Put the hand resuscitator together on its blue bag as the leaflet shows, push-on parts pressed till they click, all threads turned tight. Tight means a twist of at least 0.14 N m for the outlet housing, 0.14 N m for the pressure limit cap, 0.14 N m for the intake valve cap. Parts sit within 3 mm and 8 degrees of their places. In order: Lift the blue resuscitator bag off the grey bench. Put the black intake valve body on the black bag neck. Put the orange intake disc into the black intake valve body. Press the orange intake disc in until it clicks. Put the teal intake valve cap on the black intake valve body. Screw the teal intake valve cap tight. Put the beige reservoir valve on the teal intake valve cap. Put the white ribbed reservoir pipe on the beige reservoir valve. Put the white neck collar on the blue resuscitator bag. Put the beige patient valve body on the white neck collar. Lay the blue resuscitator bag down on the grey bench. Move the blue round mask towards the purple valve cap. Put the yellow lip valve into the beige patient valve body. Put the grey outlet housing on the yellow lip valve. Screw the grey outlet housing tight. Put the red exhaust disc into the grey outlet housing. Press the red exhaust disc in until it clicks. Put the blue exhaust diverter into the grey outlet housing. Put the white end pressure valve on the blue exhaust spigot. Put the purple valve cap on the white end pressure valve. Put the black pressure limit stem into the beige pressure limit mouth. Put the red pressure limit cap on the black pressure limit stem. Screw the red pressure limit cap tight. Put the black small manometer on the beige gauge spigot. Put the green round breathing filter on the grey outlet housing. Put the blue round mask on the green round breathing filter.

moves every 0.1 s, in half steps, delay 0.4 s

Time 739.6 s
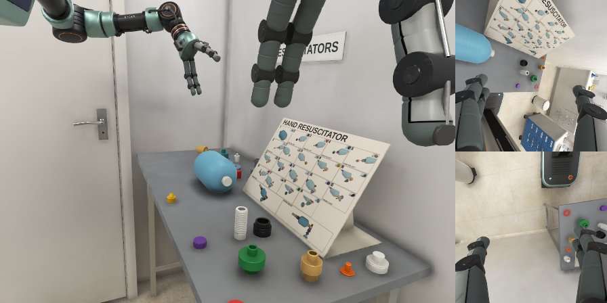C515 R515502298500600500470500595126t500425646i512574647m488574647e471390258 L484499471554571455545430444126t500575645i512426647m488426647e373464490

L539504508445452481500
L533502516441450483500
L526496519439450483500
L516484516434450481500
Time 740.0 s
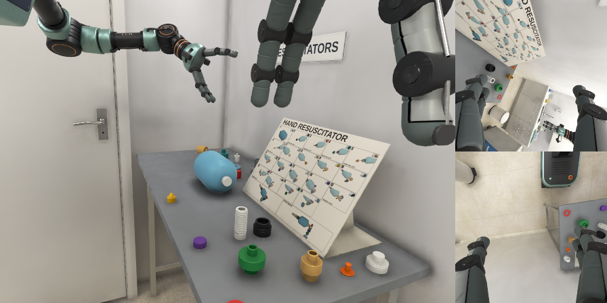C515 R515502298500600500470500595126t500425646i512574647m488574647e471390258 L495500467577544453543411487126t500575645i512426647m488426647e371475485

L507466508427452479500
L501448502422458479500
L492434496420464477500
L484430497415466475500
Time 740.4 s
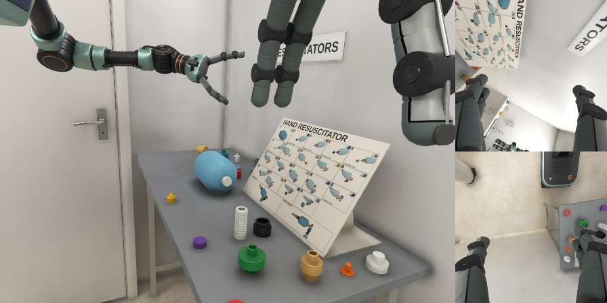C515 R515502298500600500470500595126t500425646i512574647m488574647e471390258 L503500470594516471527412538126t500575645i512426647m488426647e369486478

R497498499 L475434502407468476500
L470452513399470478500
L468476524389470480500
L468504535381470481500
